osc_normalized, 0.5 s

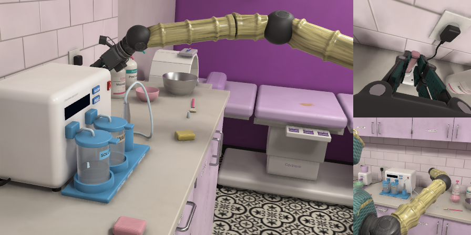R 1175 -269 148, 77 -7 -64, -9 -100 0, 19. Camera 576 1002 493, 20 -92 -34, -97 -23 5

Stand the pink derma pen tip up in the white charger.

[0.000, 0.001, -0.079, 0.000, 0.000, 0.000, 0.82]
